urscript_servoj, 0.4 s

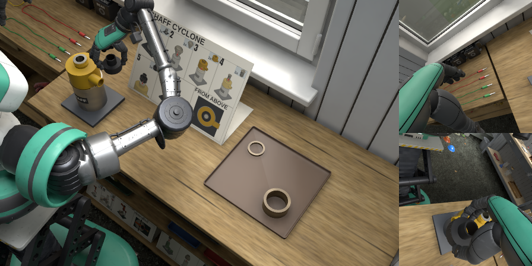R joints 91 36 -62 88 119 -100 -65, 451 -81 260, 1 0 -100, -58 82 0, 48, tips 15 16 124, 24 78 125, 6 79 125, -10 43 56, -22 42 51. L joints 114 74 -74 123 83 -90 47, 452 258 332, 0 0 -100, -100 0 0, 96, tips 15 12 123, 21 -106 124, 4 -106 125, -13 -107 122, -28 -104 102. Torso joints 229. Base. Camera -296 -750 1262, 52 26 -82, 45 -89 0
servoj([1.5929, 0.6223, -1.0890, 1.5395, 2.0793, -1.7430, -1.1323]) # right
rq_move(127) # right
set_thumb([0.015, 0.016, 0.124]) # right
set_index([0.024, 0.078, 0.125]) # right
set_middle([0.006, 0.079, 0.125]) # right
set_ring([-0.010, 0.043, 0.056]) # right
set_little([-0.022, 0.042, 0.051]) # right
servoj([1.9954, 1.2972, -1.2832, 2.1389, 1.4541, -1.5701, 0.8273]) # left
rq_move(0) # left
set_thumb([0.015, 0.012, 0.123]) # left
set_index([0.021, -0.106, 0.124]) # left
set_middle([0.004, -0.106, 0.125]) # left
set_ring([-0.013, -0.107, 0.122]) # left
set_little([-0.028, -0.104, 0.102]) # left
set_torso([0.229])
set_base([0.000, 0.000, 0.0000])

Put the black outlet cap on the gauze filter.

servoj([1.6868, 0.2054, -1.1951, 1.2049, 2.0911, -1.8658, -1.4280]) # right
rq_move(167) # right
set_thumb([0.017, 0.043, 0.118]) # right
set_index([0.022, 0.064, 0.123]) # right
set_middle([0.006, 0.065, 0.122]) # right
set_ring([-0.011, 0.044, 0.055]) # right
set_little([-0.021, 0.042, 0.051]) # right
servoj([1.9944, 1.2973, -1.2837, 2.1405, 1.4543, -1.5692, 0.8291]) # left
set_base([0.000, 0.000, 0.0001])
